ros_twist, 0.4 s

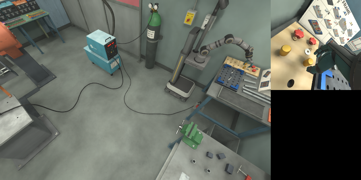R 591 185 253, 0 -1 -100, 97 -26 0, 47, tips 12 9 104, 17 69 106, 3 68 105. Base. Camera 150 -1578 1325, -36 43 -83, 78 62 -2

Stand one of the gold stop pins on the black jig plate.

twist: {linear: {x: -0.001, y: 0.000, z: -0.036}, angular: {x: 0.02, y: -0.01, z: 0.00}}
gripper: {position: 0.038}
thumb: {thumb_x: 0.000, thumb_y: 0.016, thumb_z: 0.000}
index: {index_x: 0.000, index_y: -0.013, index_z: 0.000}
middle: {middle_x: 0.000, middle_y: -0.014, middle_z: -0.002}
cmd_vel: {linear: {x: 0.000, y: 0.000}, angular: {z: 0.000}}
